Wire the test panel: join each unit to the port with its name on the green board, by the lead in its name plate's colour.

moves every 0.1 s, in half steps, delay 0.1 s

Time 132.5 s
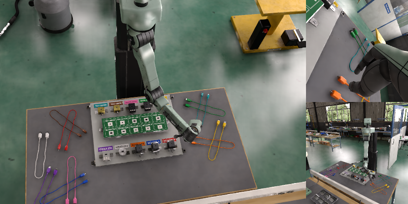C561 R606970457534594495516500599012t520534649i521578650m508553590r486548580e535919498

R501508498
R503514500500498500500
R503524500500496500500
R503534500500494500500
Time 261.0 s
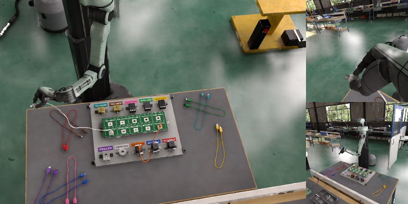C561 R362923474440572466451500587005t520538648i521570650m508554576r486551568e443924538

hold
hold
hold
R500500500
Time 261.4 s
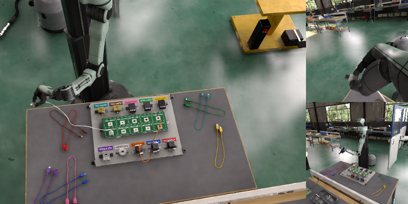C561 R362923475440572465450500587005t520538648i521570650m508554576r486551568e441924541

hold
hold
hold
hold
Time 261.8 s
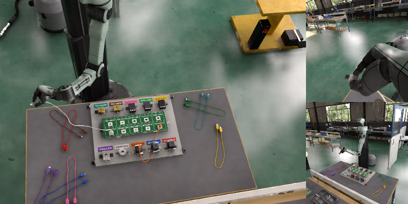C561 R361923475440572465450500587005t520538648i521570650m508554576r486551568e441924541

hold
R500506500e500506500
R499520503e500520500
R500536500e501534502
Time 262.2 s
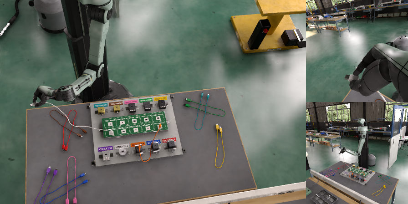C561 R362924475440572466450500587005t520538648i521570650m508554576r486551568e441924541

R502548499e501540504
R500548500e501542504
R500542500e500542500
R500538500e499542498
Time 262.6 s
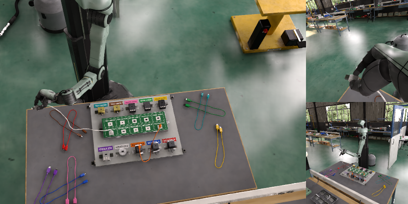C561 R362935475440572466450500587005t520538648i521570650m508554576r486551568e441933542

R500540500e500540500
R500538500e500538500
R500530500e499538496
R500514500e498528494
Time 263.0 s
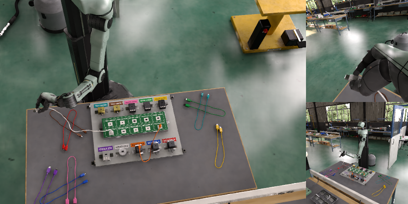C561 R362943475440572466450500587005t520538648i521570650m508554576r486551568e441942542

hold
hold
hold
hold
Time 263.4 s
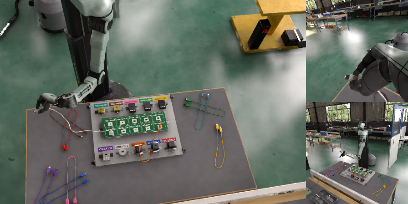C561 R362944475440572465450500587005t520538648i521570650m508554576r486551568e441945541

hold
E506500
E529500
E562500
